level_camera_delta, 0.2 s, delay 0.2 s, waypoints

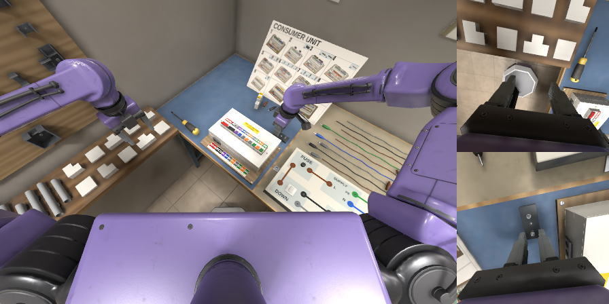R 230 587 397, 0 100 1, -66 0 -75, 25. L -299 435 284, 1 100 0, 66 0 75, 69. Base. Head 0 64. Camera 619, 0 90 44, 100 0 0

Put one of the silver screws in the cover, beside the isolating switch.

R500495499500500499475 L500500500501499500500 B500500501 E502497
